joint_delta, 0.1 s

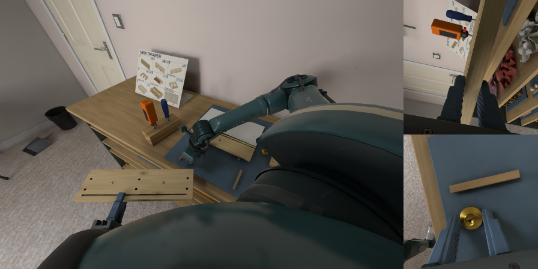R joints 72 65 -103 124 -128 58 51, 388 -233 38, 29 11 -95, 34 -94 -1, 30. L joints 43 45 -108 113 -79 -53 34, 385 43 74, 77 -64 1, 1 0 -100, 18. Torso joints 468. Base. Head -40 46. Camera 91 -52 547, 53 -45 -72, -64 -77 0

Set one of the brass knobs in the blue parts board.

R509505506511511511498500 L499499500499494497506483 B500500500
